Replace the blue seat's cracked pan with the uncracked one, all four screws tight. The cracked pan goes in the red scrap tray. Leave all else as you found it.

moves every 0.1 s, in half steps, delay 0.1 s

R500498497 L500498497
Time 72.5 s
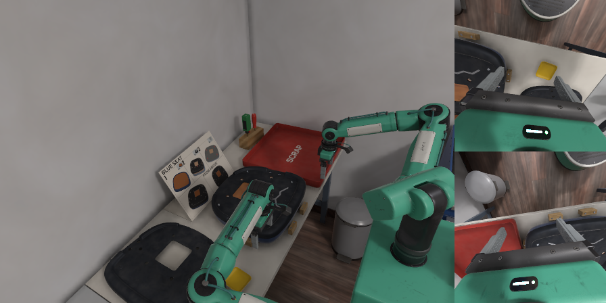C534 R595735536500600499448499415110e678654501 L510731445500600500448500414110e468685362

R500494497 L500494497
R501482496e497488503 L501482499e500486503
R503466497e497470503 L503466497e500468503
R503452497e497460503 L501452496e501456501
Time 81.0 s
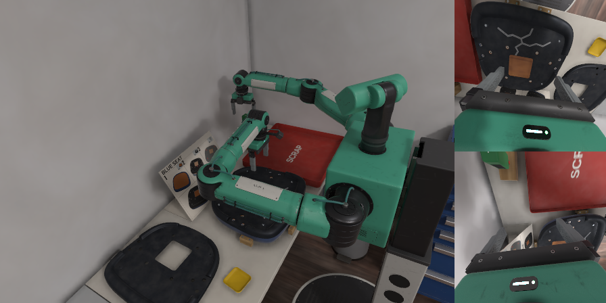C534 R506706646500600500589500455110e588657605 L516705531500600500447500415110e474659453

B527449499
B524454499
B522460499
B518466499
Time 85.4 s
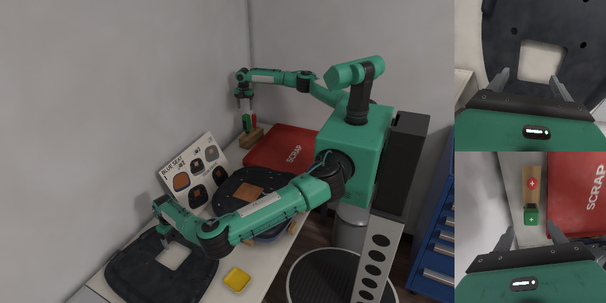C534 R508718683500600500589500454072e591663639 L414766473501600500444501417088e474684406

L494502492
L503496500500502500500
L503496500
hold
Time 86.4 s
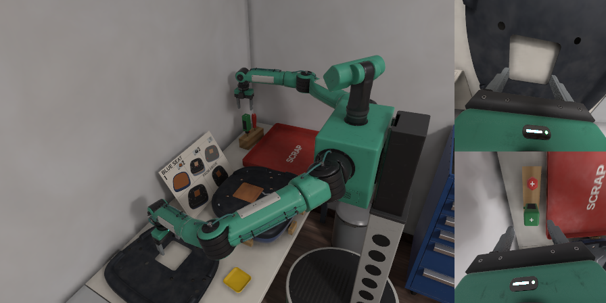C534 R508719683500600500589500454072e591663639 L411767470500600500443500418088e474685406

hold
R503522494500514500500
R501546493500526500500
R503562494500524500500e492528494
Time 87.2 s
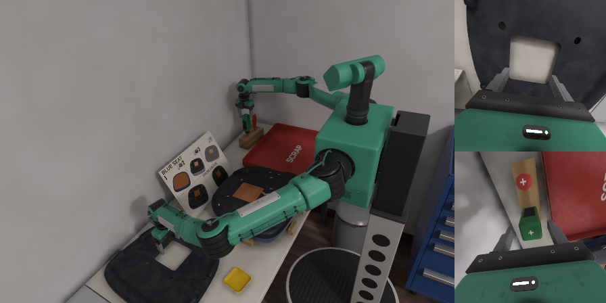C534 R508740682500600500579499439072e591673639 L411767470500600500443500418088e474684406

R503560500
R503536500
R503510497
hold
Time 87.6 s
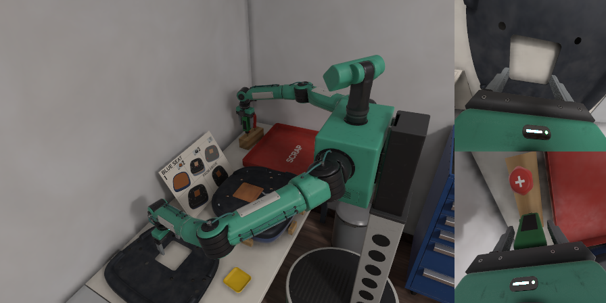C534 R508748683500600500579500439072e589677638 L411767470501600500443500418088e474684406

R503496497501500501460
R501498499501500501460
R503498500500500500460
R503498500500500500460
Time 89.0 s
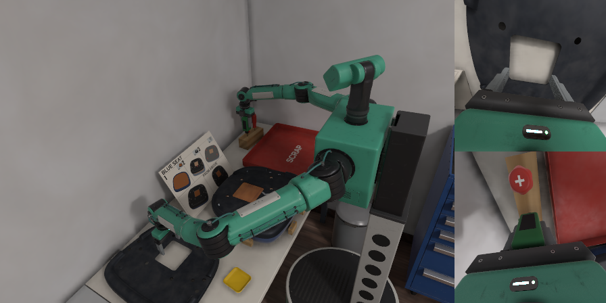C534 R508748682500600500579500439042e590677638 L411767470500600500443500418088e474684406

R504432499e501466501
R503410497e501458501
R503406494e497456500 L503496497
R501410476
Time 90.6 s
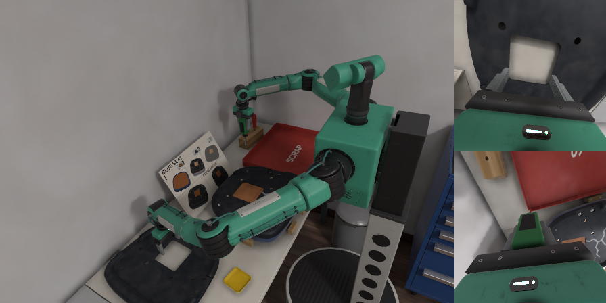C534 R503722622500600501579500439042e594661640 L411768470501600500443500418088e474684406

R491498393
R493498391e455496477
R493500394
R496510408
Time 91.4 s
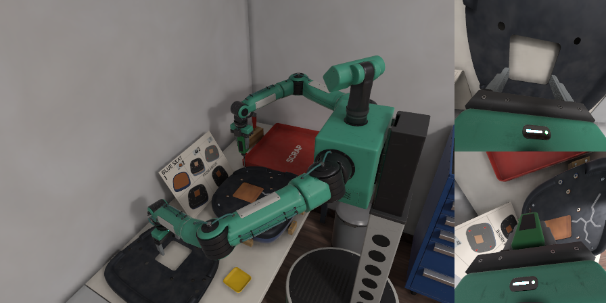C534 R500725586501600500579500439042e580663633 L411768470501600500443501418088e474684406

R504496501
R504496499501500501500
hold
R510504499
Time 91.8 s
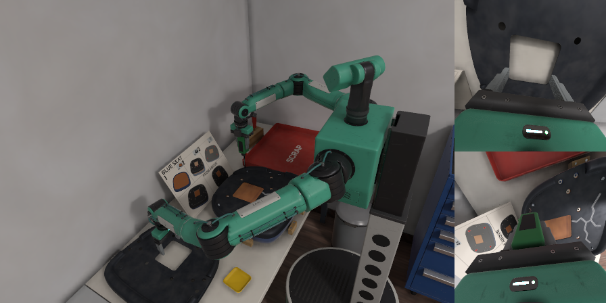C534 R500725586500600501579500439042e580663633 L411767470501600500443501418088e474684406

R520520494
R523526494
R513520499
R506514500
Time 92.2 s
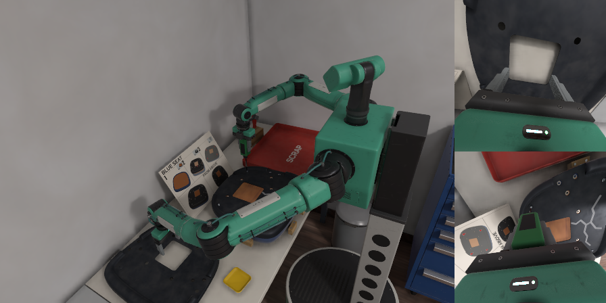C534 R503729585500600501579500439042e581665634 L411767470501600500443501418088e474684406

R503514500
R501514501e494506497
R501512501e499500499
hold
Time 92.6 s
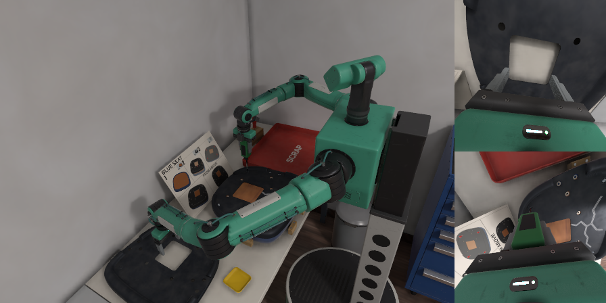C534 R503731585501600501579500439042e581666634 L411767469501600500443501418088e474684407

hold
hold
hold
hold
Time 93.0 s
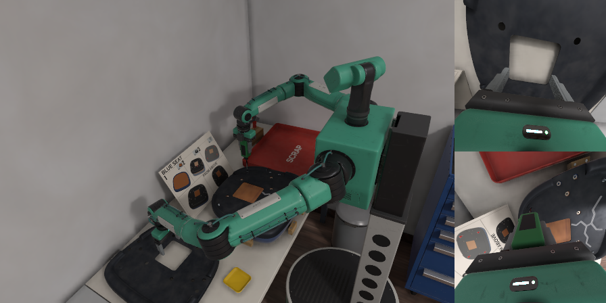C534 R503731585501600501579500439042e581665634 L411767470500600500443501418088e474685406

hold
hold
R501514501
R501514501
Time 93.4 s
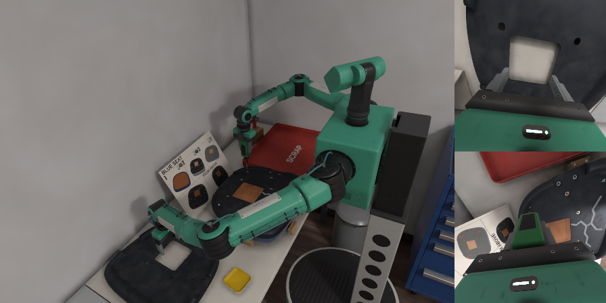C534 R503730585501600501579500439042e581665634 L411767470500600500443501418088e474685406

hold
R501514501
hold
R503514503
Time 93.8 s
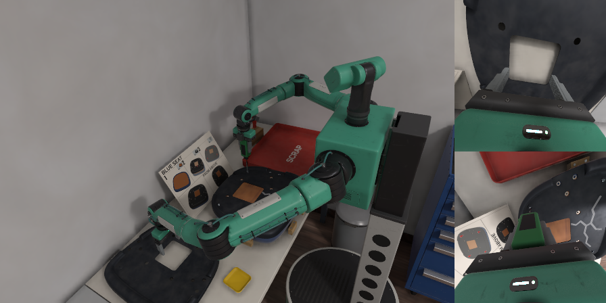C534 R503730585501600501579500439042e581665634 L411767470500600500443501418088e474685406

hold
R501514501
R501514501
hold
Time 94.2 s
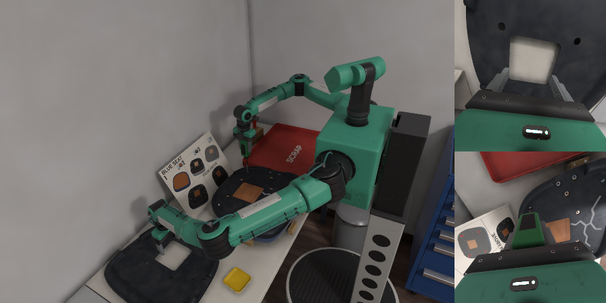C534 R503730585501600500579500439042e581664634 L411767470500600500443501418088e474685406

hold
hold
hold
R504516501
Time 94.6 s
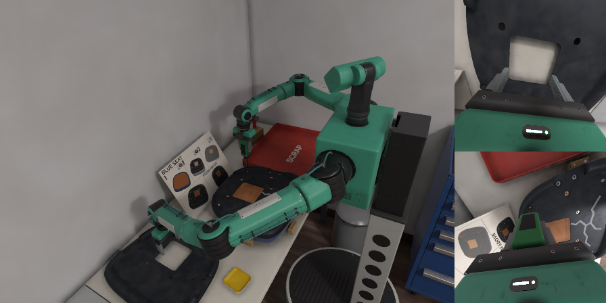C534 R503729585501600501579500439042e581664634 L411767470500600500443501418088e474685406

hold
hold
hold
R501516501
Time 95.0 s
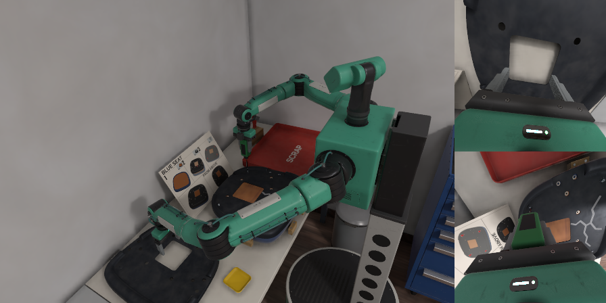C534 R503729585500600501579500439042e581664634 L411767470500600500443501418088e474685406

hold
hold
hold
hold
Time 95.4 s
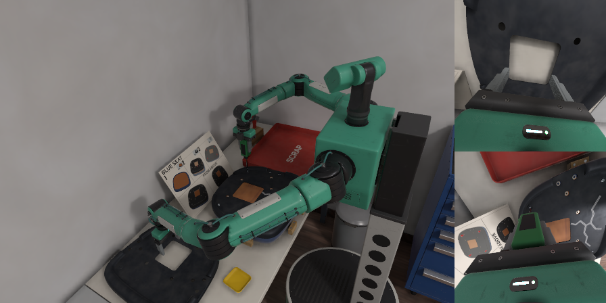C534 R503729585501600501579500439042e581664634 L411767470500600500443501418088e474685406

hold
hold
hold
R501510499
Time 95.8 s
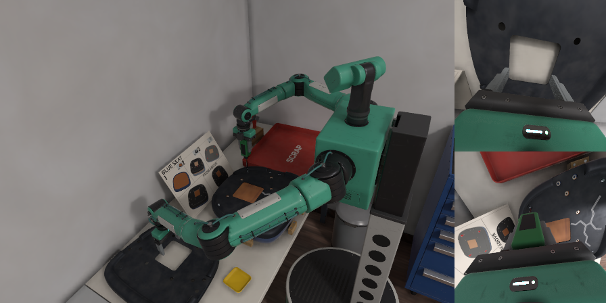C534 R503729585501600501579500439042e581664634 L411767470500600500443501418088e474685406

R496488490
R484464473
R465460439
R452480415
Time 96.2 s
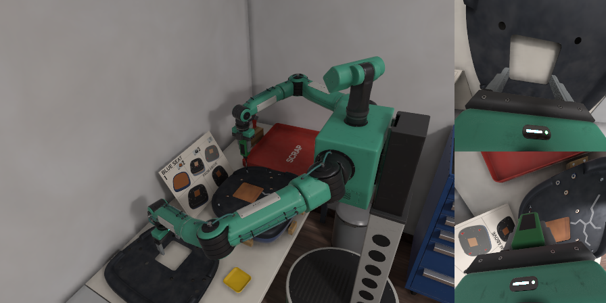C534 R501727583501600501579500439042e579663632 L411768470501600500443500418088e474685406

R443496404e416502434
R442498405e419502428
R443498407499500501500e425502425
R446500407e431504420
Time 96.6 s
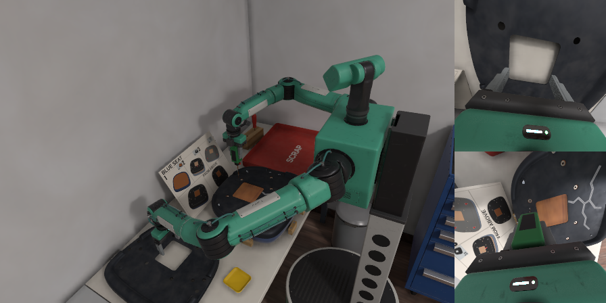C534 R489725563501600501579500439042e563662620 L411767470501600500443501418088e474684406

R443498407e433504414
R443498407e436506408
R443494407e442502403
R447500408e447510400 Le499502507
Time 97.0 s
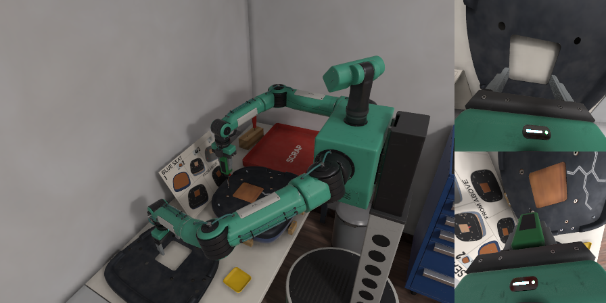C534 R476725543501600500579500439042e548663601 L411767470500600500443501418088e474684406

R452498418e455512404
R460496432e464506414
R480498463e480504446
R496496490 Le499504507
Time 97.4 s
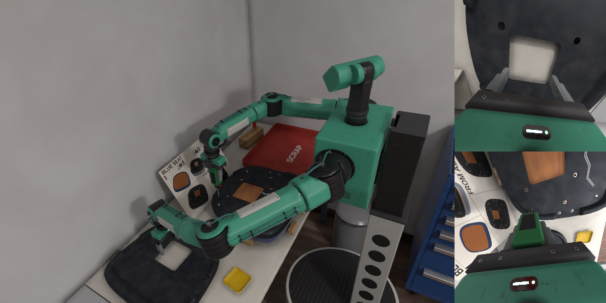C534 R464725524500600500579500439042e538664580 L411768470501600500443501418088e474685406

Re497502494
Le499494507
hold
hold
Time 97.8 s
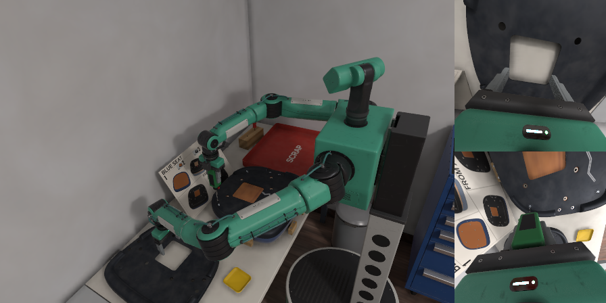C534 R464725524500600500579500439042e538663580 L411767470500600500443501418088e474684406

hold
hold
R503494503
R501494504
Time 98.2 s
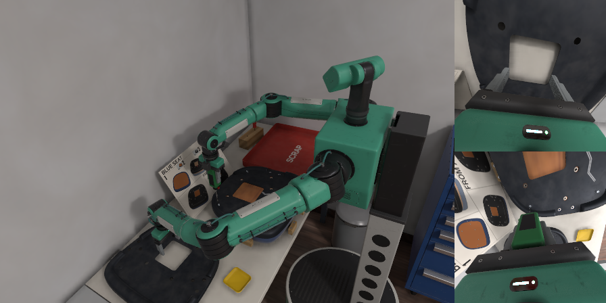C534 R464725524500600500579500439042e538663580 L411768470501600500443501418088e474684406

hold
hold
hold
R506510500
R508524500
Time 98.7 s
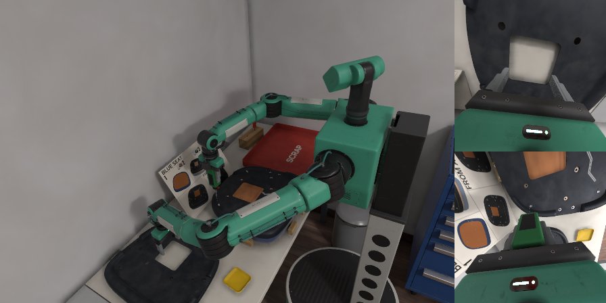C534 R463725524500600500579500439042e538663580 L411767470501600500443501418088e474684406

R507524501
R504516501
R504514501
R503512500
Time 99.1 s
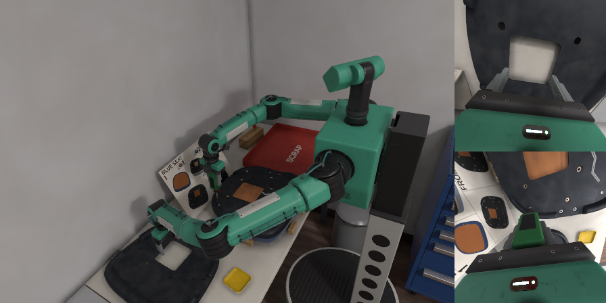C534 R464730524500600500579500439042e538666581 L411767470501600500443501418088e474684406

R503514500
hold
hold
hold
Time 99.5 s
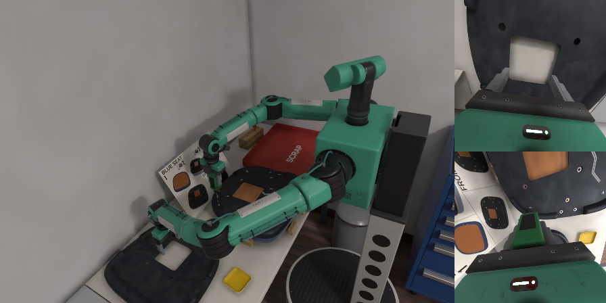C534 R464730524500600501579501439042e538666580 L412767470500600500443501418088e474684407

hold
hold
hold
hold
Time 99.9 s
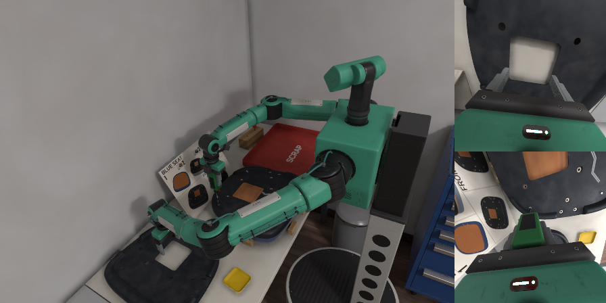C534 R464730524500600501579501439042e538666580 L412767470500600500443501418088e474684407

hold
R503516500
hold
R503516500
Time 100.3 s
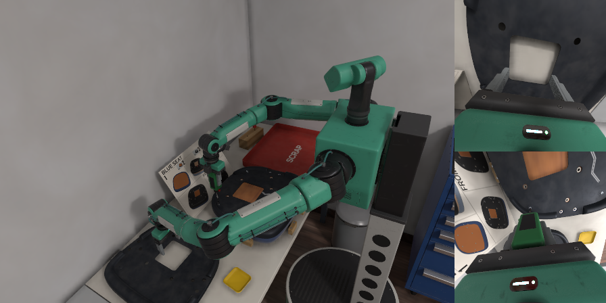C534 R464730524500600501579501439042e538666580 L411767470500600500443501418088e474684407

hold
R503516503
hold
hold
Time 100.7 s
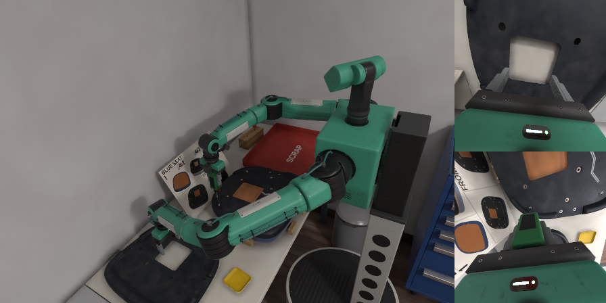C534 R464730524500600501579501439042e538666580 L411767470500600500443501418088e474684407

R503516500
hold
hold
hold
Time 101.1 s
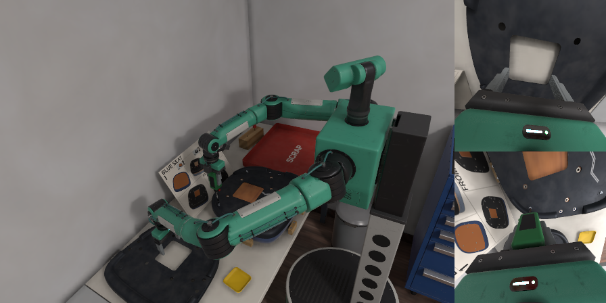C534 R464729524500600501579501439042e538666580 L411767470500600500443501418088e474684407

hold
hold
hold
hold
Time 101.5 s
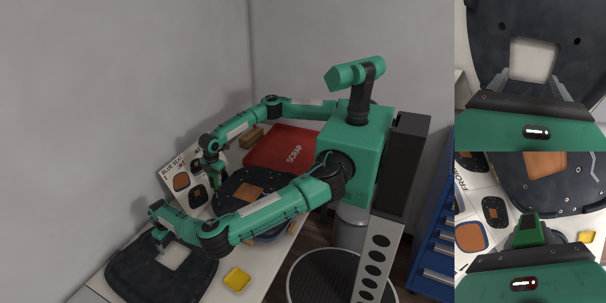C534 R464729524500600501579501439042e538666580 L411767470500600500443501418088e474684407

R503516500
R504514501
R503512500
hold
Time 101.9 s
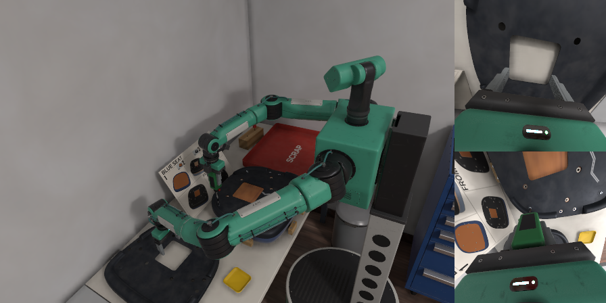C534 R464729524500600501579501439042e538666580 L411767470500600500443501418088e474684407

hold
R504512501
hold
hold
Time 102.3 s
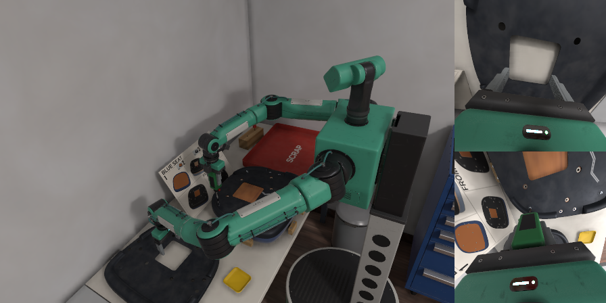C534 R464729524500600501579501439042e538666580 L411767470500600500443501418088e474684407

hold
hold
hold
hold
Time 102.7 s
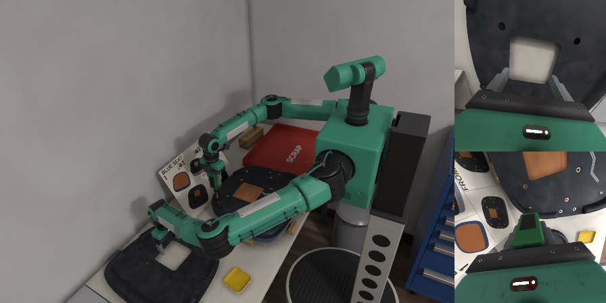C534 R464729524500600501579501439042e538666580 L411767470500600500443501418088e474684407

R516486490
R534464477
R561464456
R583480442
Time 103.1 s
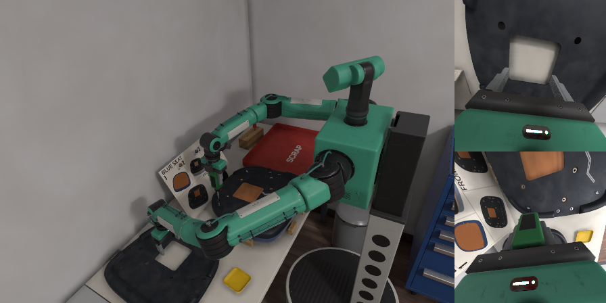C534 R468725521500600500579500439042e539663583 L411768470501600500443501418088e474684406

R593494435e501496504
R592498433500500500500e499492496
R590500432e496494487
R590500432e494496483
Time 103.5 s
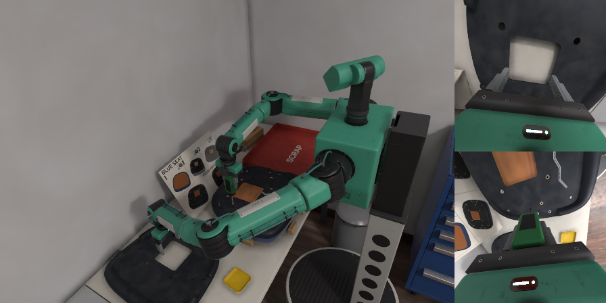C534 R488724507500600501579501439042e539662583 L411767470501600500443501418088e474684406

R592498431
R592498433
R583500439
R571500449499500501500
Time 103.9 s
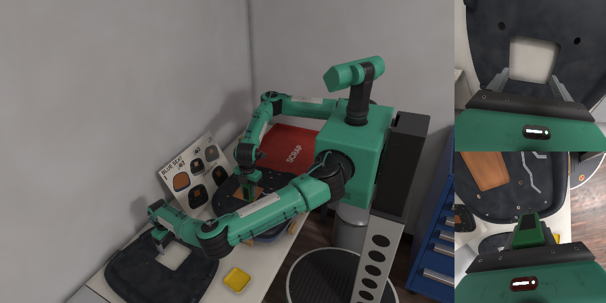C534 R507725492500600501579500439042e537661578 L411767470501600500443501418088e474684406

R541498470
R516496490
hold
hold
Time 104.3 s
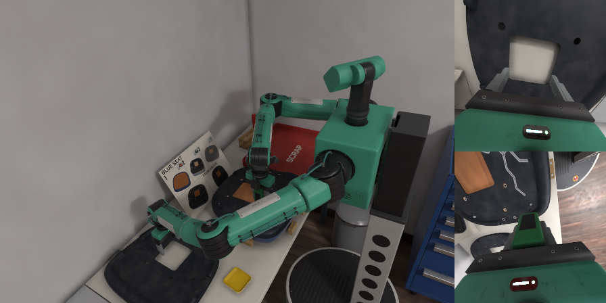C534 R514725487500600500579500439042e537662576 L411767470501600500443501418088e474684407

hold
hold
R503498500
hold
R503498500
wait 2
R511512503
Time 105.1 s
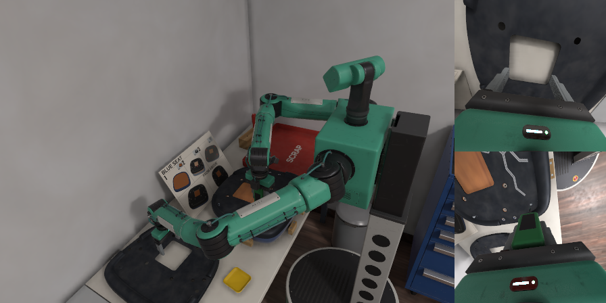C534 R514725487500600500579500439042e537662576 L411767470501600500443501418088e474684406

R518524507
R516524507e501508507
R507516504
R503512500
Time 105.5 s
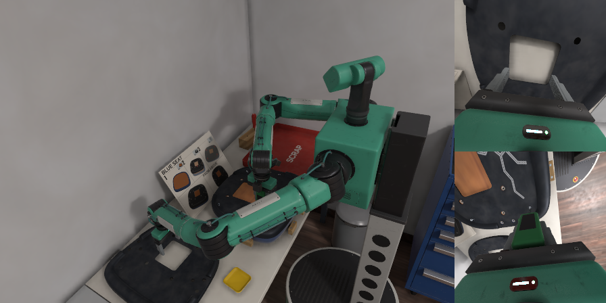C534 R516730488500600500579500439042e537663577 L411767470501600500443501418088e474684407

R503514500
R503516500
hold
hold
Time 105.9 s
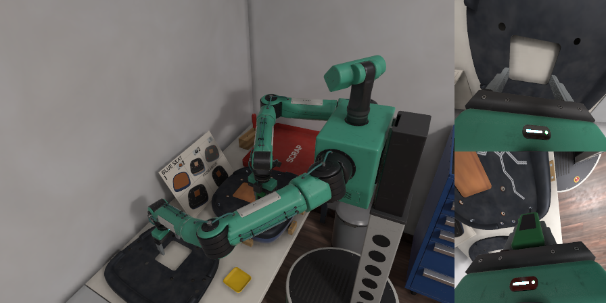C534 R516730487499600501579501438042e537663576 L412767470500600500443500418088e474684407

hold
hold
hold
R501518501
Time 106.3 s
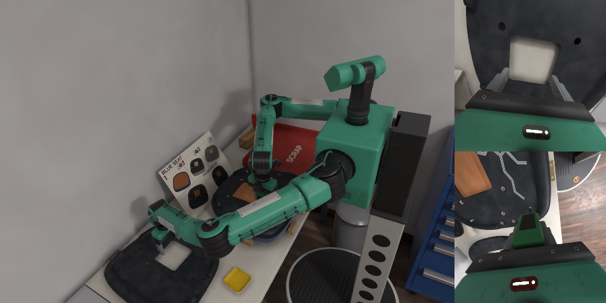C534 R516730487499600501579501438042e537663576 L411767470500600500443501418088e474684407

hold
R501518501
hold
hold
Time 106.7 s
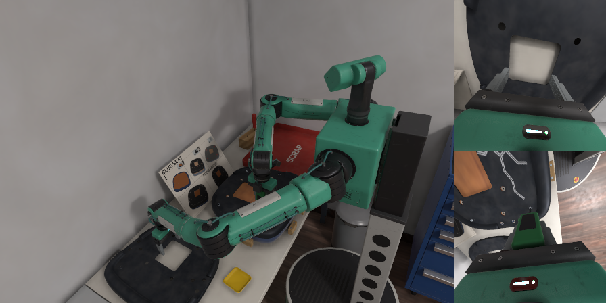C534 R516730487500600501579501438042e537663576 L411767470500600500443501418088e474684407

R503518500
hold
hold
R501518501
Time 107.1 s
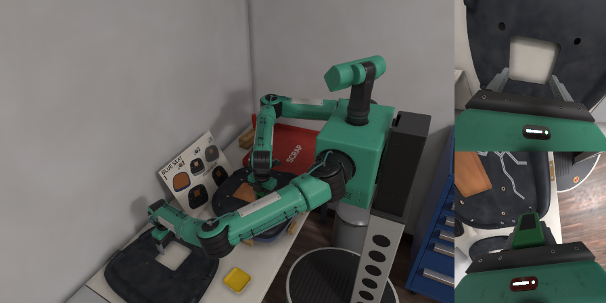C534 R516729487500600501579501438042e537663576 L411767470500600500443501418088e474684407

hold
hold
R503518500
hold
